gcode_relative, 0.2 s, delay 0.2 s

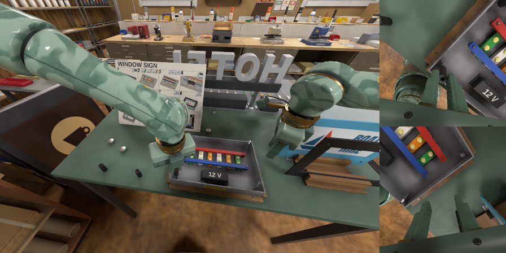R 418 -259 121, 1 0 -100, 85 -53 1, 39. L 377 45 80, 0 0 -100, 36 -93 0, 14. Base. Head 0 44. Camera 181 0 449, 72 0 -70, 0 -100 0

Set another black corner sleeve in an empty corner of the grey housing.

T2 G91 G1 X-0.4 Y-0.1 Z-7.8 A-0.4 B0.2 C0.0 S26.1
